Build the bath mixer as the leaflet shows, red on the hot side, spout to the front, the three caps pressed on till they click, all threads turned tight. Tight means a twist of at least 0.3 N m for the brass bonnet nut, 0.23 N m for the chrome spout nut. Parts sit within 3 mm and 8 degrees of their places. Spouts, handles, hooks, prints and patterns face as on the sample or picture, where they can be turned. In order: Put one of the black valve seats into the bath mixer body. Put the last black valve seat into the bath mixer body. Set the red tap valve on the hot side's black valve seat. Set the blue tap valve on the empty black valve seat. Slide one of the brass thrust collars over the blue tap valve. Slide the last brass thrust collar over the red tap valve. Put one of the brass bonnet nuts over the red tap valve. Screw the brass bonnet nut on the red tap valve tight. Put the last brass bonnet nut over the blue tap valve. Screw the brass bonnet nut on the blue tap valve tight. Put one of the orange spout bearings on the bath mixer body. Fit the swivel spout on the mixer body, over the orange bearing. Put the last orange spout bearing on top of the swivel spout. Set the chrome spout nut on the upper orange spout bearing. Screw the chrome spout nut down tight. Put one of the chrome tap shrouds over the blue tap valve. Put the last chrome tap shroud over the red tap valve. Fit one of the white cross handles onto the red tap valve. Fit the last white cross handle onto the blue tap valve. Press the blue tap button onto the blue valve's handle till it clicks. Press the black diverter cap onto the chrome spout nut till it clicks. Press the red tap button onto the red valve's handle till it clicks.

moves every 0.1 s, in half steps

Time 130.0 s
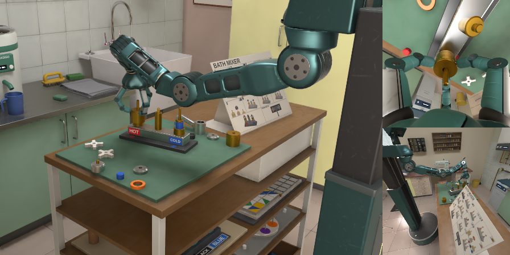C520 R456612596500600500459500409046t500466638i527515636m474515636e499576546

R502500501500398500500t500497502i502501502m497501501
R502500501500396500500t500498501
R502500501500396500500
R502500501500396500500m499501502
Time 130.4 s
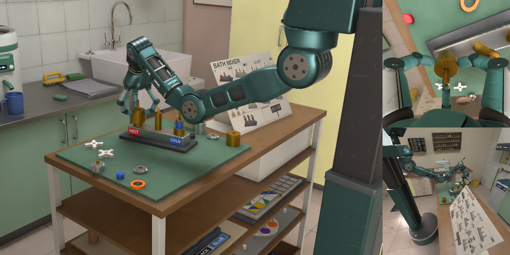C520 R456612596500600500533500406051t500464639i528516638m472516637e506588546

R500500500500412500500t500507497i497498498m503498499
R502500501500454500500t500508497
Rt500506498i500500499
R500500500500502500500t500497501m504497500
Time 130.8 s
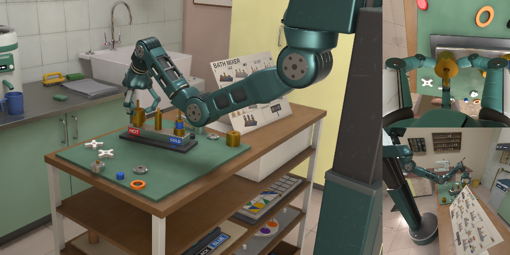C520 R456612596500600500559500420044t500470637i528516637m474515637e510591548

R501500498t500497501i498499499m502499499
Rt500502499i492495496m506497497
Rt500508496i487493493m510494493
R499500502500516500500t500510495i486492492m512493492
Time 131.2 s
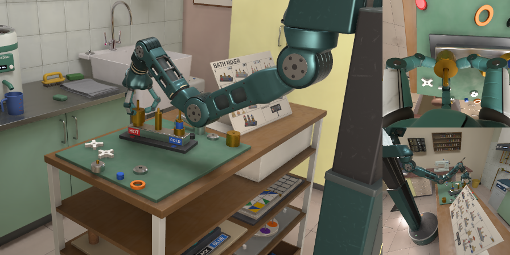C520 R456612596500600500558500418041t500469637i525515636m477513635e510591547

R499500502500552500500t500509496i487493493
R500498500500584500500t500508497
R500498500500598500500
R500500500500602500500
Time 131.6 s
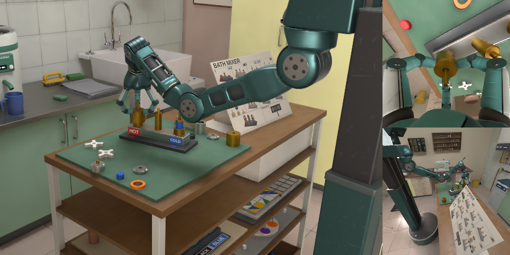C520 R456612596500600500502500400041t500470637i525514635m477513635e505587546

R500498500502602501500
R502498501502600501500
R502500501500600500500
R503500499500586500500t500505498i492496497m507496497
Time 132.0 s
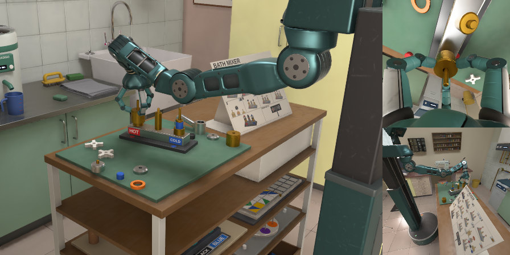C520 R456612597500600501435500424041t500470637i525514635m477513635e499573547

R503498499500552500500t500501500i498499500m501499500
R501500498500508500500t500499500i501500500m499500500
R500500500497456501500t500498500i501501500m499501500
R500500500497418501500t500498499i502501500m499501499
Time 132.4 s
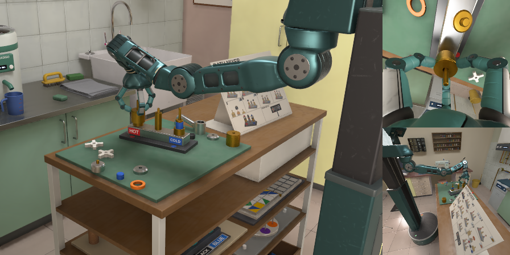C520 R456612596500600500441500420045t500467638i526515636m475515636e498570548

R500502500500402500500t500498501i502501502m498501500
R500502500503398499500t500498501i503502504m498501501
R500500500500396500500t500498502i502501503m498501501
R503500499500394500500t500499501i501500500m498501502
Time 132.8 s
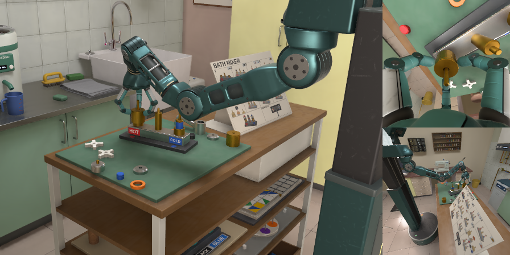C520 R456612596500600500511500401050t500465639i529517639m473516637e504585545

R502500501500394500500i500500499m498501502
R502500501500406500500t500505497i498499497m503498499
R502498501500446500500t500507497i496498498
Rt500505498m503498499
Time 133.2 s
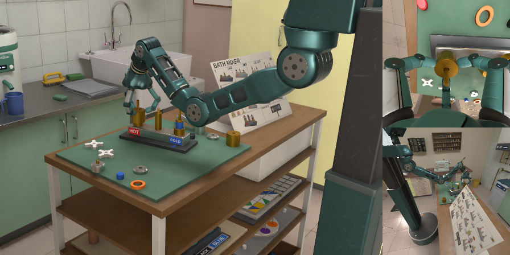C520 R456612596500600500560500420044t500470637i527516637m474515637e509591548

R500500500500502500500t500498501i501500500m505497500
Rt500499500i497498498m503498498
Rt500504498i491495495m507496495
R502502501t500509496i486492492m512493492
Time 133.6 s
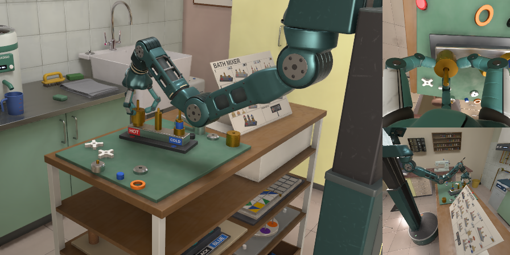C520 R456612596500600500559500419042t500469637i526515636m477514636e510591547

Rt500509497i486492493m512493493
R500498500500506500500t500511495i484491491m514492491
R500498500500534500500t500513494i481489489m518490489
R500500500500560500500t500514493i481489488m518490488
